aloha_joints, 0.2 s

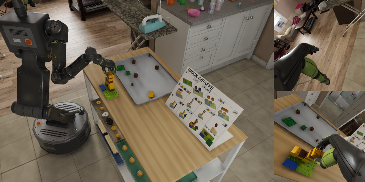R joints -43 6 111 121 68 -96 -17, -58 -570 163, 2 1 -100, 62 -79 1, 26, tips 14 27 124, 24 67 125, 6 68 125, -10 42 56, -22 42 51. L joints 74 59 -42 122 69 -102 50, 442 260 335, 0 0 -100, -100 0 0, 96, tips 15 12 123, 21 -106 124, 4 -106 125, -13 -107 122, -28 -104 102. Torso joints 442. Base. Camera -1135 -978 1070, 71 14 -69, 20 -98 0
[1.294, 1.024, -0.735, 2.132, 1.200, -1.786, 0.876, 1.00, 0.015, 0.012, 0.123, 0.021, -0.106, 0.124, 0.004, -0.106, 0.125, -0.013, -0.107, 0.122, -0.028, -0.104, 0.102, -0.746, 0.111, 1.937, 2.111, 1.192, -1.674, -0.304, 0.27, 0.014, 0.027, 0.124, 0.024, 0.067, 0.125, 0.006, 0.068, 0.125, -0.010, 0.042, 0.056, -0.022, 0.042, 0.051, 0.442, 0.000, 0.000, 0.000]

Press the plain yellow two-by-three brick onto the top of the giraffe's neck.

[1.294, 1.023, -0.735, 2.132, 1.200, -1.786, 0.876, 1.00, 0.015, 0.012, 0.123, 0.021, -0.106, 0.124, 0.004, -0.106, 0.125, -0.013, -0.107, 0.122, -0.028, -0.104, 0.102, -0.757, 0.120, 1.910, 2.137, 1.153, -1.683, -0.272, 0.11, 0.017, 0.056, 0.113, 0.021, 0.053, 0.121, 0.005, 0.053, 0.120, -0.011, 0.042, 0.056, -0.022, 0.042, 0.051, 0.442, 0.000, 0.000, 0.000]
